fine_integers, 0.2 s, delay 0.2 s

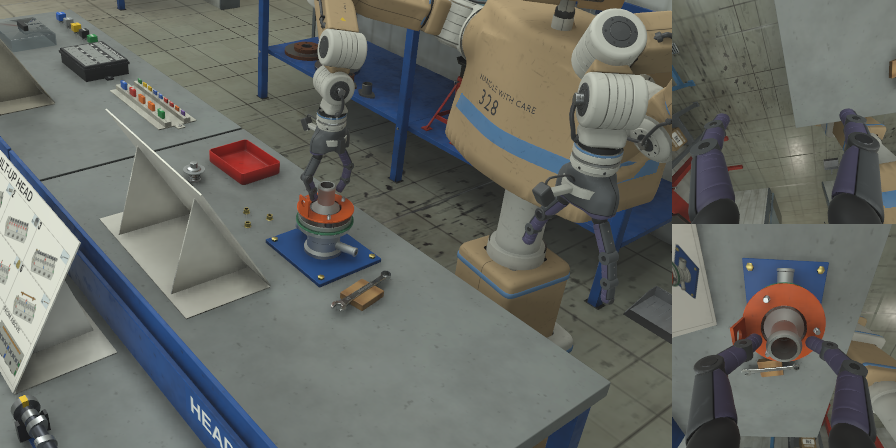R 372 -209 160, 0 0 -100, -99 -15 0, 51, tips 0 -34 146, 0 34 147. L 372 428 382, 0 0 -100, 0 -100 0, 126, tips 0 75 146, 0 -74 147. Base. Camera 1099 991 961, -45 -72 -53, -87 50 6
37217,-20865,15958,23764,-20520,-46,5118,0,-3415,14622,0,3363,14676,37222,42754,38183,31413,1,-46,12610,0,7453,14603,0,-7406,14655,0,0,0

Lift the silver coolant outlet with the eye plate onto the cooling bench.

37178,-21026,15896,23783,-20540,-42,5127,0,-3422,14620,0,3371,14670,37217,42758,38181,31419,0,-35,12610,0,7453,14603,0,-7406,14655,-6,13,2
